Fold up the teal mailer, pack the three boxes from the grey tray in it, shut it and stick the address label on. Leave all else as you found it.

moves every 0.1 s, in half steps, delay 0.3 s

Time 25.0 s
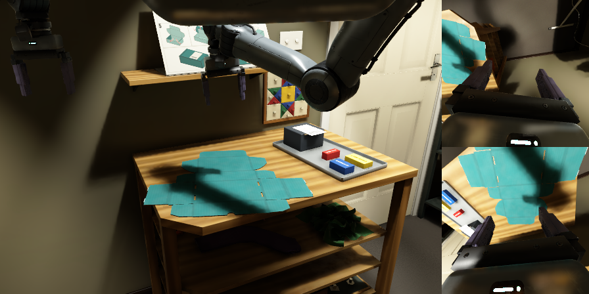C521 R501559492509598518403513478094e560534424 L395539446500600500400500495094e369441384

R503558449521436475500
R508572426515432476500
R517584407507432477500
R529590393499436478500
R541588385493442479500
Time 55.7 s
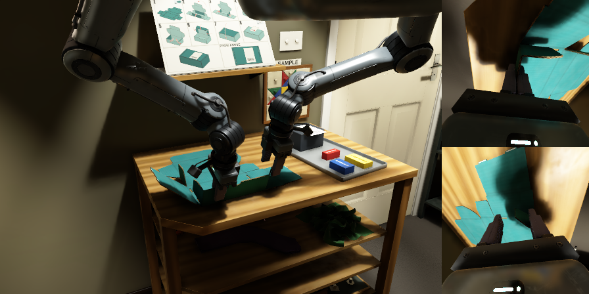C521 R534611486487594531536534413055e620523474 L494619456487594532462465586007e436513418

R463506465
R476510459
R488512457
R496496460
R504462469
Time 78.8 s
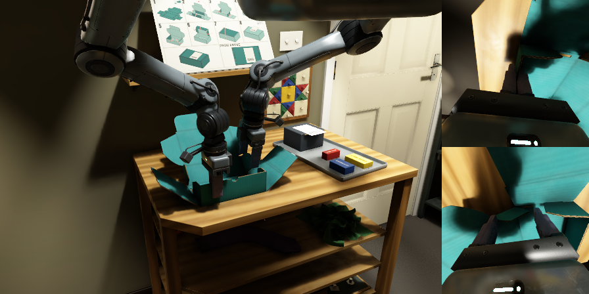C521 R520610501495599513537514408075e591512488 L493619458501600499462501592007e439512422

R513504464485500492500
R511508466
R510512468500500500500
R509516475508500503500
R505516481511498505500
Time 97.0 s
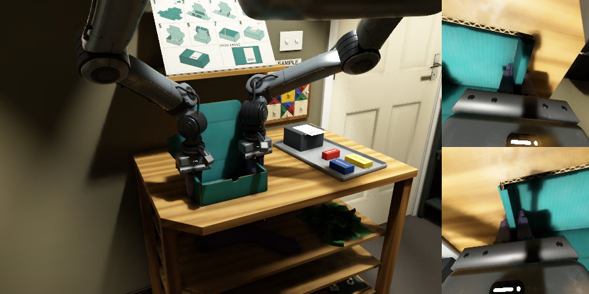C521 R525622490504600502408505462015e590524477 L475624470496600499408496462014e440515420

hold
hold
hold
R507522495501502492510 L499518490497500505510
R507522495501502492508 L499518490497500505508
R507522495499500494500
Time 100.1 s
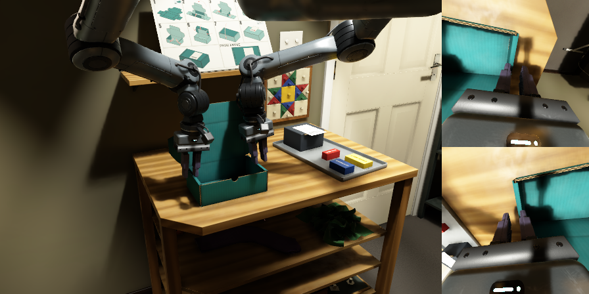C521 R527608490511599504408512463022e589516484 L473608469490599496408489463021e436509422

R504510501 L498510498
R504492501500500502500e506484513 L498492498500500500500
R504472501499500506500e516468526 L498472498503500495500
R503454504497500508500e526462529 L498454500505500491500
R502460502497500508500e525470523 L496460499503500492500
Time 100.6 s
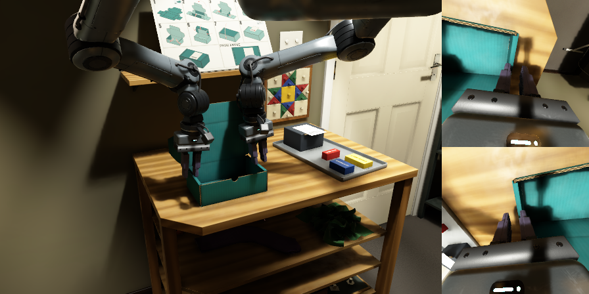C521 R527608490511599504408511463022e589515486 L473608468490599495408489463022e435509422

R502482500 L498482500
R500496498498500500500
hold
hold
L502500500
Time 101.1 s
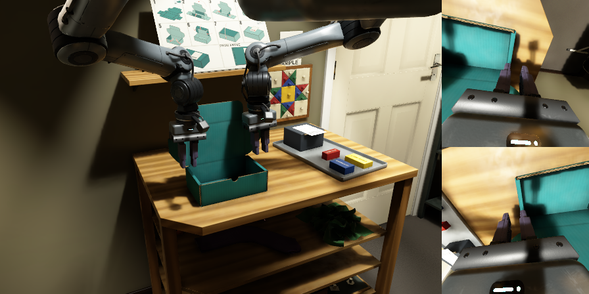C521 R528600491505600502407505463022e594509491 L473600468495600498407495462022e430506419

R500502500
R498502500
R498502500
R498502500
hold
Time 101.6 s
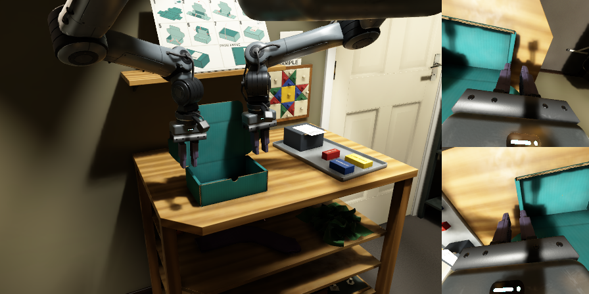C521 R528600491505600502407505463022e593509491 L473600468495600498407495462022e430506419

hold
R525490507502500502540e528486510 L493476493e482470504
R553484515503498504540e560478514 L486450486502502500500e467444507
R586492524505498503540e594480507 L478434489504510497500e456428500
R609504527507498505540 L474432487504522497500e453424492
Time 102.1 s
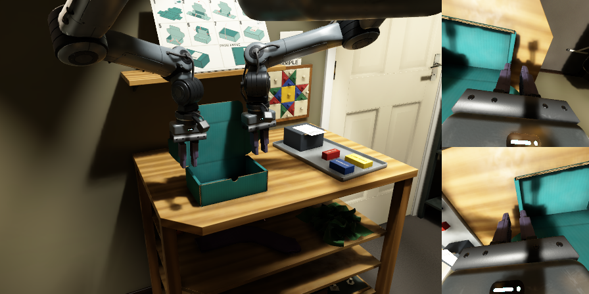C521 R530599491505600502407505462022e595508491 L472598467495600498407495462022e428503420

R622512532507498505540 L469444498507542495500e454440476
R626516533509496505530 L469464510513558492500e456460460
R625518531509496507500 L470476514515566490500
R625518531507496507500 L472480514515568490500
R626518535507496507500 L470478518515568490500
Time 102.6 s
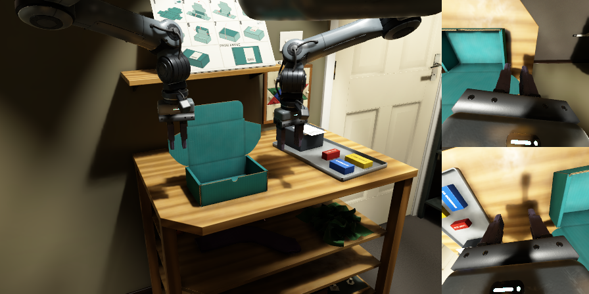C521 R559600499500600509408504460068e627501489 L465582467500600506400500492022e416486415

R626518533509496507500 L470478516515568492500
R626518533509498505500e578452455 L472480514517568492500
R625518531507498505500e563452459 L471480512517568490500
R616514532507496507500 L472478514515568490500
R607514528507496505500 L474478514515566492500
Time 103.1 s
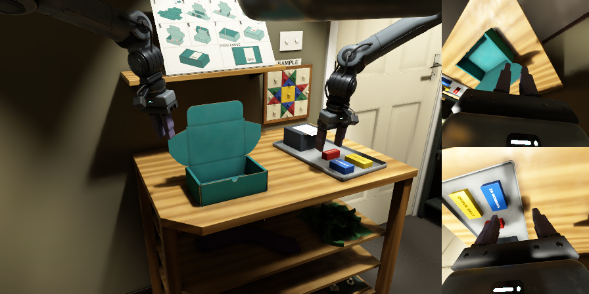C521 R594605508494599516409502458069e654490477 L457576471516597516417505555022e408480403

R580512521506498503500 L477482511513558492500
R552508513 L479486507511546494500
R529504508502500502500 L488492504506524497500
R515502504
L500500500500500500500
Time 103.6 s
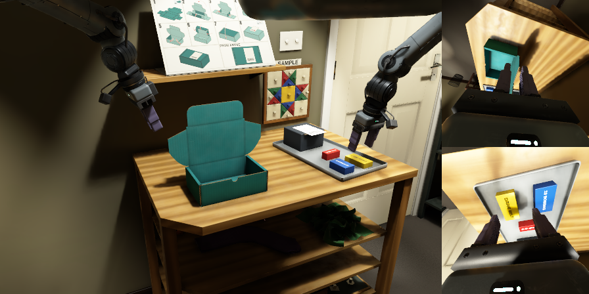C521 R619608514490597521411500455069e664483469 L450571474533593514460500591022e406476399

hold
R500500500 L500500500500500500500
hold
hold
hold
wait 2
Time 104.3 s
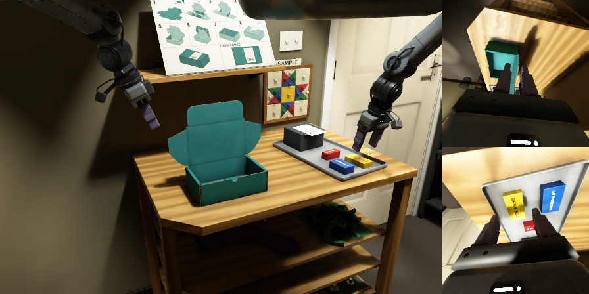C521 R621608515489597521411500455069e664482468 L450570474533593514462500593022e406476400

hold
R497520505500498500500
R493540509500496500500
R489546510 L498500500
R491542511
R495540509
R497534506
R499520504
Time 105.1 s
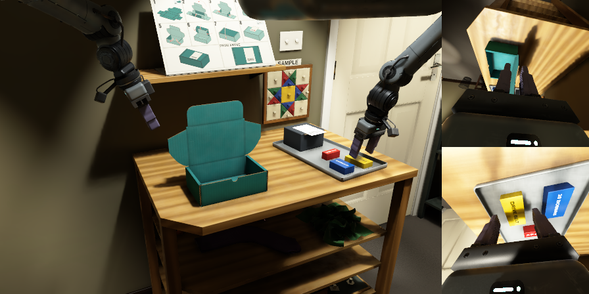C521 R619618517489597521411500454069e660489471 L450570474533593514462500593022e406476400

hold
R500500500
hold
hold
hold
hold
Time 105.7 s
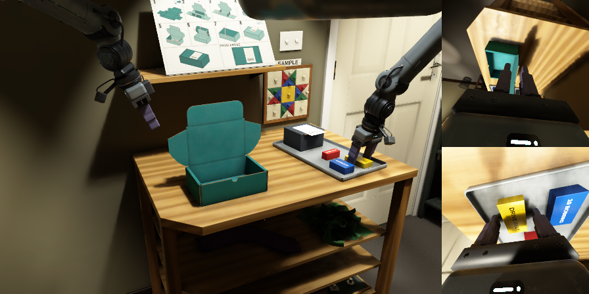C521 R619622518489597521411500454069e657493472 L450570474533593514462500593022e406476400

R500498500
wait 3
R500500500500500500460
R502500500500500500460
R500500500500500500460
R500500500
R500500500500500500460
R500500500500500500460
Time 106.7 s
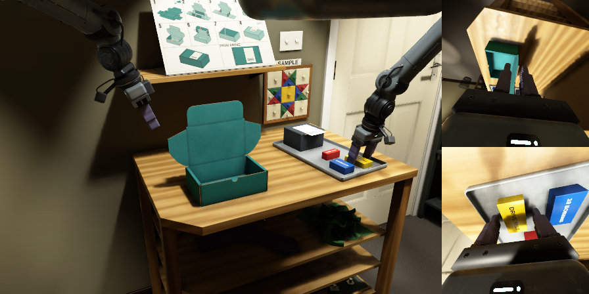C521 R619622518489597521411500454064e657493472 L450570474533593514462500593022e406476400

R500500500500500500490
R500500500500500500490
R500484500500500500490
R500458500
R498432500
R494416499
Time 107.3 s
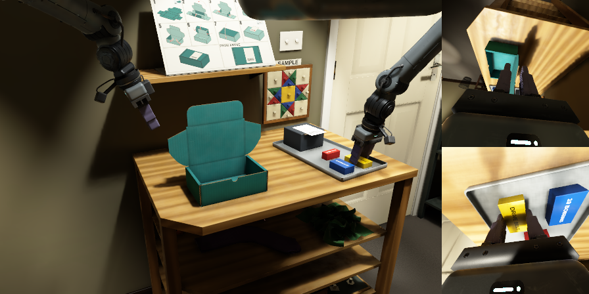C521 R619622518489597521411500454043e657493472 L450570474533593514462500593022e406476400

R468424490
R430446477e501482508
R398472466500502500500e481506523 L498500500
R386488461
R381498460500502500500
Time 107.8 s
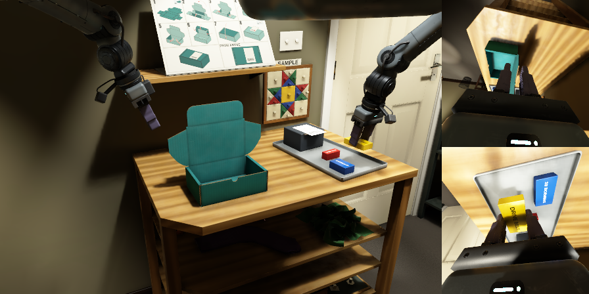C521 R614603516489597521411500454043e664482469 L450570474534593514462500593022e406476400

R381502460500502500500
R381500460500504500500
R381500460e427550539
R381500460e416550538
R381500460500502500500e408550533
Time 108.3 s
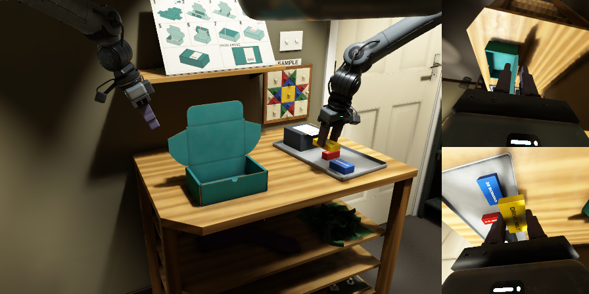C521 R579601505490597522410500456043e650493479 L450570474533593514462500593022e406476400

R381500460e399550526
R384498462500504500500e394548519
R386500461e391546513
R388500461500502500500e390540505
R390500463500502500500e389534497
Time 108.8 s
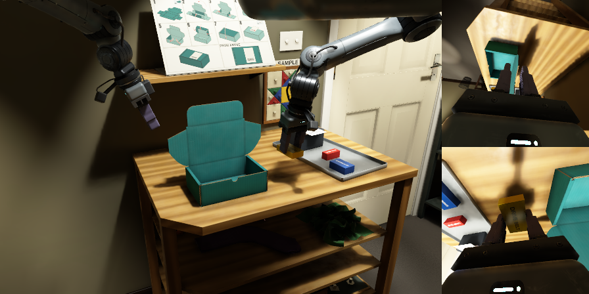C521 R549601495490597522409500458043e630504486 L450570474533593514462500593022e406476400

R394500462e390528491
R396500464500502500500e391522485
R396500464e392516477
R396500464500502500500e395510470
R398500464500504500500e399506468
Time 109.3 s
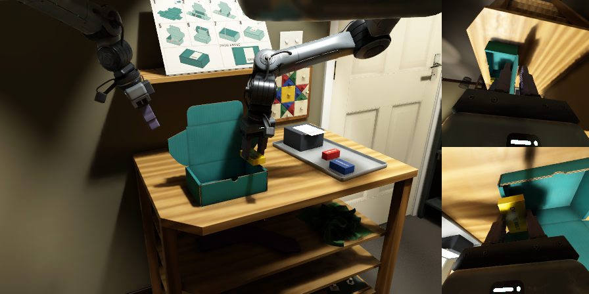C521 R518601484490597522408500460043e599515486 L450571474533593514462500593022e406476400

R413500470e413500470
R436500479
R462500487
R479500493
R492500497
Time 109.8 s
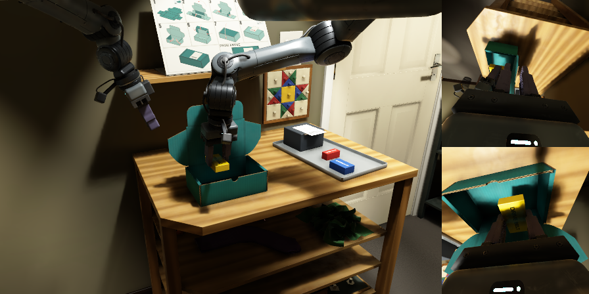C521 R491601475491597523407501462043e568517477 L450570474533593514462500593022e406476400

R498500498
hold
hold
hold
R500522502500502500500
R501544504
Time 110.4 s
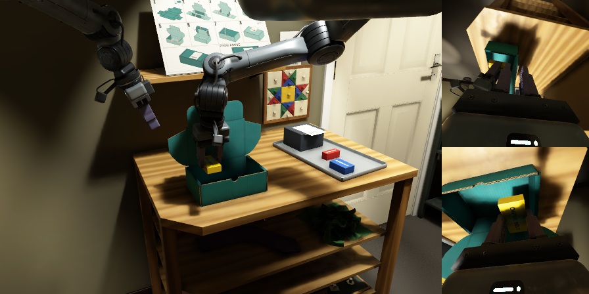C521 R488601474491597523407500462043e565517476 L450570474533593514462500593022e406476400

R500556500498502500500
R500560500
R500558502
R500552500
R500540500e490502489
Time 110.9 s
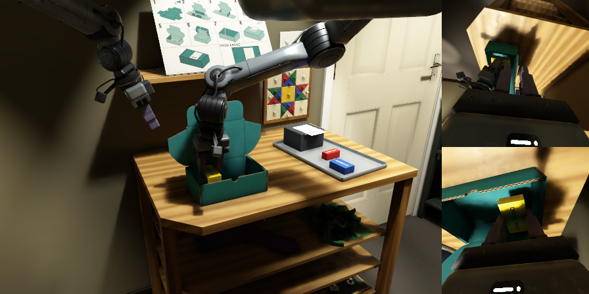C521 R488611474492597522407500464043e565519474 L450570474533593514462500593022e406476400

R500528500
R500514502
hold
hold
R500500500500500500512
